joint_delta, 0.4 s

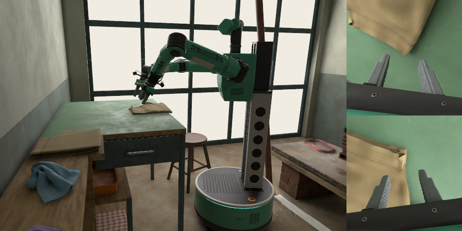R joints 88 32 -91 85 82 -61 5, 735 -100 899, 34 30 -89, 75 -66 7, 48. L joints 115 26 -126 104 -102 47 -65, 660 89 902, 46 -12 -88, -43 84 -34, 48. Torso joints 553. Base. Camera 331 1747 1225, 7 -97 -25, -100 -8 1

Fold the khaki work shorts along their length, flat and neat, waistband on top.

R485427508376556466561500 L473479492413590514262500 T504 B500500500
